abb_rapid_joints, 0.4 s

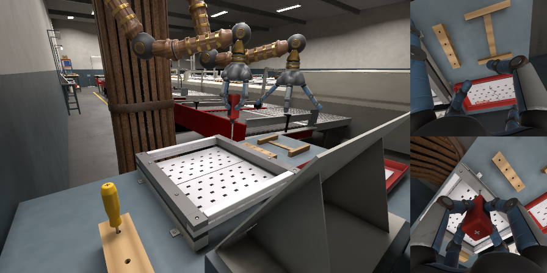R joints -77 24 32 80 -12 -103 45, 426 253 265, -4 -3 -100, 100 0 -4, 35, tips 0 -26 178, 25 5 177, -6 29 178, -29 -3 179. L joints 30 8 3 95 0 -103 -93, 517 519 237, 0 0 -100, -50 86 0, 54, tips 0 37 178, 143 0 160, 0 -36 179, -140 0 163. Torso joints 731. Base. Camera 1067 -336 420, -78 53 -33, 56 83 0
T_ROB_R: MoveAbsJ [-77.0,23.5,32.0,80.5,-11.7,-103.1,45.0], vmax, fine, tool0;
T_ROB_R: g_MoveTo 34.7;
T_ROB_R: Set_thumb [0.0,-25.7,178.2];
T_ROB_R: Set_index [25.2,5.5,177.1];
T_ROB_R: Set_middle [-6.2,28.6,178.0];
T_ROB_R: Set_ring [-28.9,-2.9,178.8];
T_ROB_L: MoveAbsJ [30.0,8.0,2.9,94.7,-0.2,-102.6,-92.6], vmax, fine, tool0;
T_ROB_L: g_MoveTo 53.7;
T_ROB_L: Set_thumb [0.0,36.9,178.5];
T_ROB_L: Set_index [143.4,-0.5,159.9];
T_ROB_L: Set_middle [0.2,-36.4,178.9];
T_ROB_L: Set_ring [-140.0,0.2,162.8];
Set_torso [731.3];
Set_base [0.0,0.0,0.0];

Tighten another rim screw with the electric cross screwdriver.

T_ROB_R: MoveAbsJ [-77.0,23.2,32.1,80.0,-11.5,-102.4,45.1], vmax, fine, tool0;
T_ROB_R: g_MoveTo 20.2;
T_ROB_R: Set_thumb [2.0,-3.5,165.8];
T_ROB_R: Set_index [-5.3,3.6,157.6];
T_ROB_R: Set_middle [-3.0,-4.4,158.3];
T_ROB_R: Set_ring [5.4,-2.2,158.1];
T_ROB_L: MoveAbsJ [30.0,8.0,2.9,94.8,-0.2,-102.7,-92.6], vmax, fine, tool0;
T_ROB_L: g_MoveTo 54.0;
T_ROB_L: Set_thumb [0.0,37.1,178.3];
T_ROB_L: Set_index [147.6,-0.5,155.7];
T_ROB_L: Set_middle [0.2,-37.3,178.8];
T_ROB_L: Set_ring [-145.6,0.2,157.1];
Set_base [0.0,0.1,0.0];
